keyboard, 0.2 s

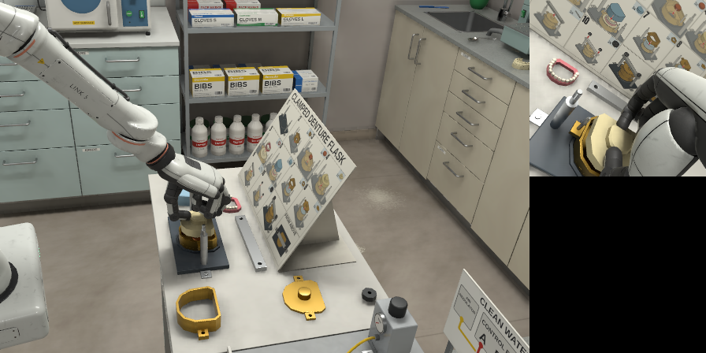R -112 757 1030, 0 100 -1, 97 0 24, 16, tips 24 39 155, 25 90 157, 9 64 89, -14 60 80, -31 59 72. Base. Camera 824, 3 52 85, 100 -6 0

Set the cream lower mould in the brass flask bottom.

> d1 f8 e1 x15
